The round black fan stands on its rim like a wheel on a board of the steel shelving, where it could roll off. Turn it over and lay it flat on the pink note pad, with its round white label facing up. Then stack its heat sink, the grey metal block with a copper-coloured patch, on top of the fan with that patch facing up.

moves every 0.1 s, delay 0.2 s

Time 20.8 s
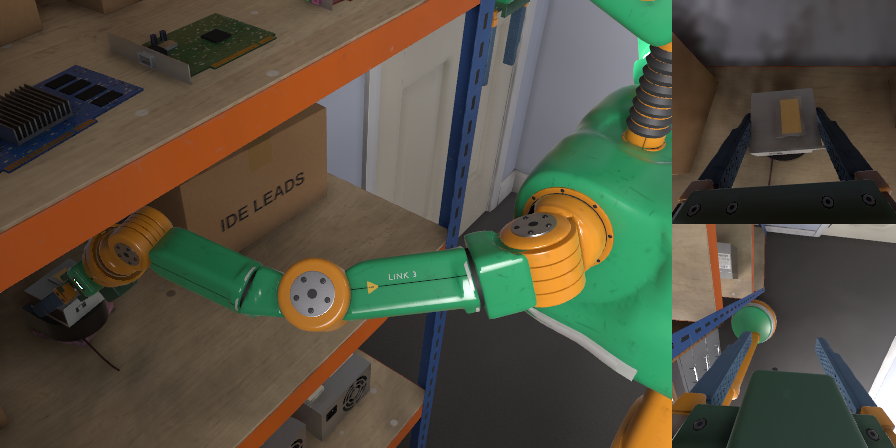C540 R565622496499600500563500578080e614576484 L411657407437569535551502586072e497619368

L502500500500500500510
hold
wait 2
L505494498
L508484496
L511477494
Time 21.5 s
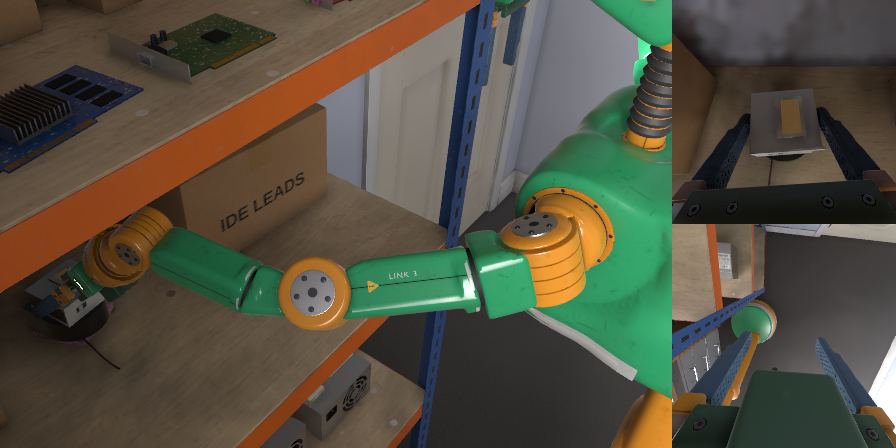C540 R565622496499600500563500578080e614576484 L411657407437569535551503586080e497619368

L513474493
L518475489
L527476482
L530480480
L526485483
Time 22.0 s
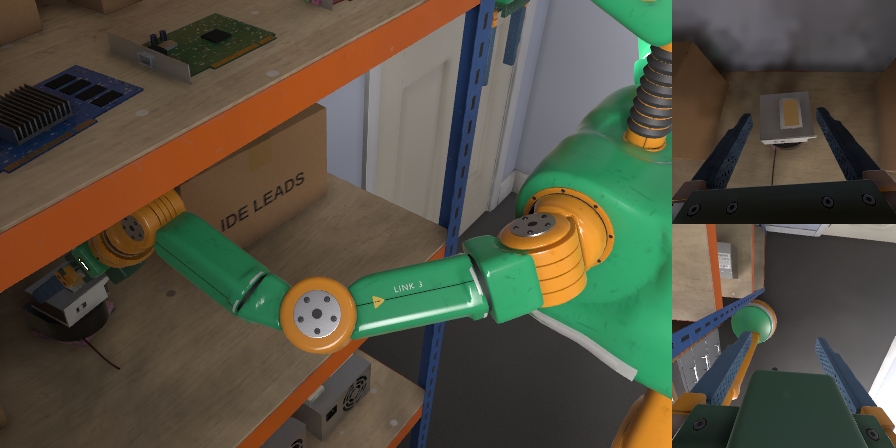C540 R565622496499600500563500578080e614576484 L417645403437569535551503586080e498618359

L517491489
L507497495
hold
hold
L502499500
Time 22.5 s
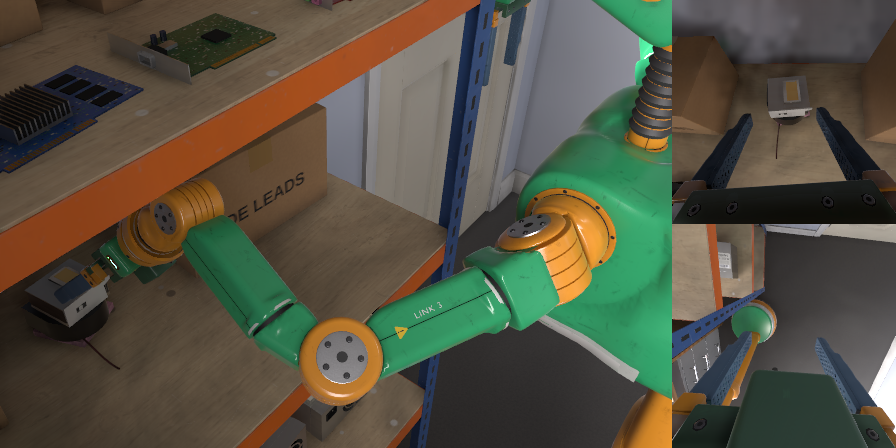C540 R565622496499600500563500578080e613576484 L427638396436569535551503586080e502617346

hold
hold
hold
hold
hold
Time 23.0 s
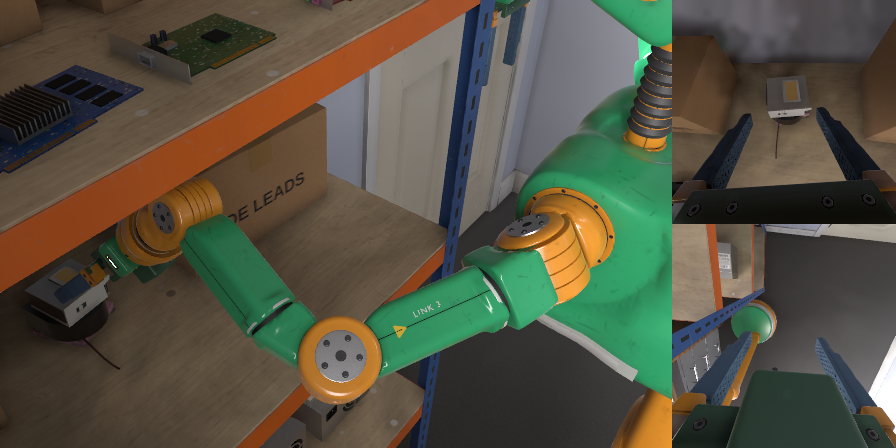C540 R565622496499600500563500578080e613576484 L427638396437569535551502586080e502617346

hold
hold
hold
hold
hold
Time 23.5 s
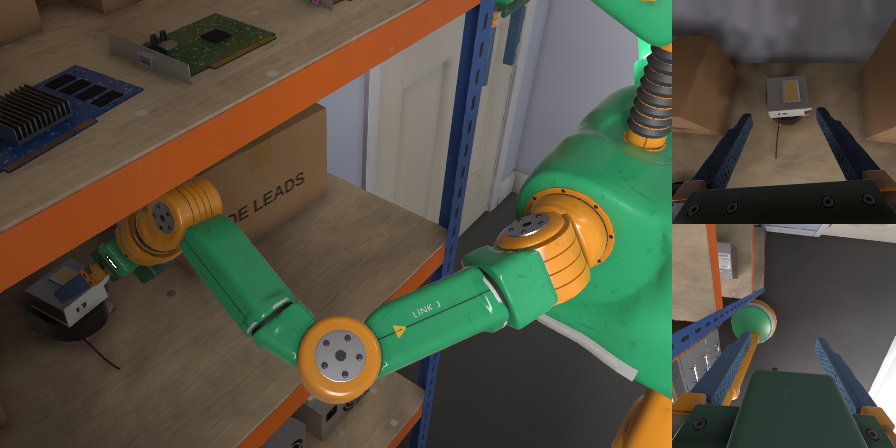C540 R565622496499600500563500578080e613576484 L427638396437569535551502586080e502617346

hold
hold
hold
hold
hold
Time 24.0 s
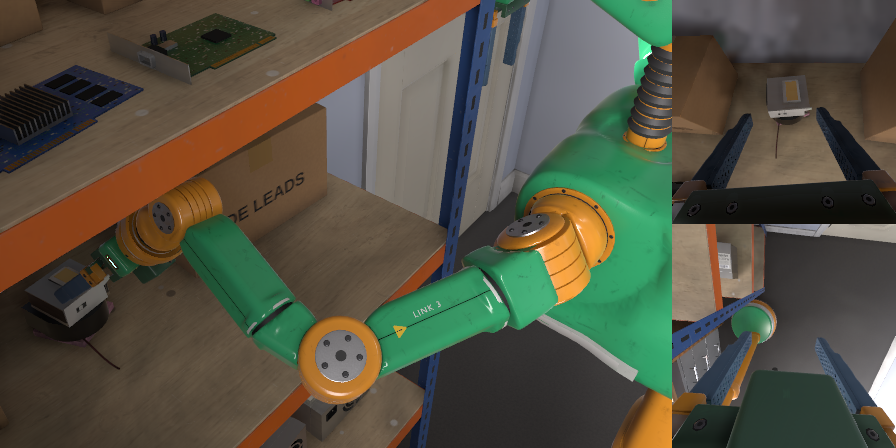C540 R565622496499600500563500578080e613576484 L427638396437569535551502586080e502617346

done
